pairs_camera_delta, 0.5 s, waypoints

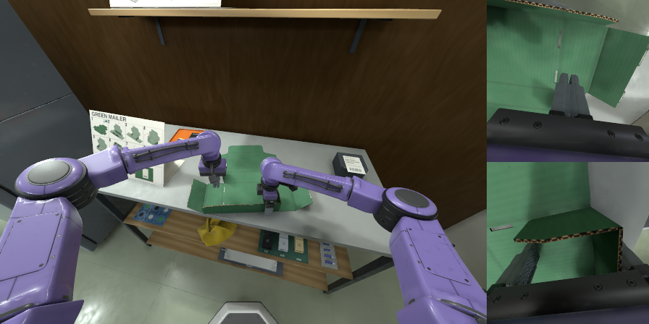R 99 174 699, 0 71 70, 2 70 -71, 93. L -111 89 667, 0 71 70, -100 0 0, 3. Base. Head 0 44. Camera 624, 0 -72 -69

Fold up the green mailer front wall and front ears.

R: position x=+0 y=+4 z=+5 rotation rx=-1.3 ry=+0.0 rz=-0.1 grip=+1 | L: position x=-27 y=+83 z=-79 rotation rx=-0.5 ry=-1.1 rz=-0.9 grip=-3 | base forward=+0 left=+0 turn_left=+0.0
